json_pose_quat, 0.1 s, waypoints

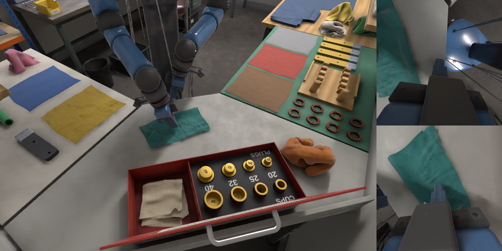R 449 30 35, 1 27 -96, 100 -3 0, 0. L 294 32 36, -1 -28 -96, -100 4 0, 0. Base. Camera 947 58 625, -64 4 -77, 8 100 -2
{"right": {"position": [0.449, 0.030, 0.035], "rotation": [0.095, -0.711, -0.689, -0.101], "gripper": 0.000}, "left": {"position": [0.294, 0.032, 0.036], "rotation": [0.098, 0.688, -0.713, 0.098], "gripper": 0.000}, "base": [0.000, 0.000, 0.000]}

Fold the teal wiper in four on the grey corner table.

{"right": {"position": [0.457, 0.012, 0.041], "rotation": [0.080, -0.798, -0.587, -0.112]}, "left": {"position": [0.309, 0.056, 0.043], "rotation": [0.112, 0.582, -0.802, 0.080]}}
